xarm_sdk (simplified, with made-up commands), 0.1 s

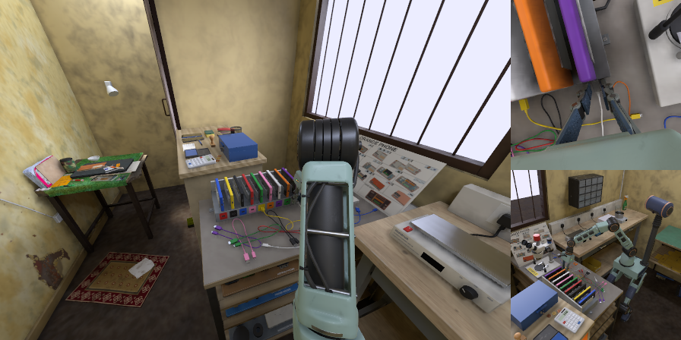R 568 -295 870, 31 0 -95, 0 -100 1, 23. Base. Camera 7 107 1391, 83 -27 -48, -31 -95 0
arm.set_servo_cartesian([568.0, -294.6, 869.9, 179.7, -18.0, 0.3])
arm.set_gripper_position(142)
base.move(0.0, 0.0, 0.0)

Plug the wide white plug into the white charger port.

arm.set_servo_cartesian([561.4, -295.6, 872.9, 179.7, -18.2, 0.1])
arm.set_gripper_position(184)
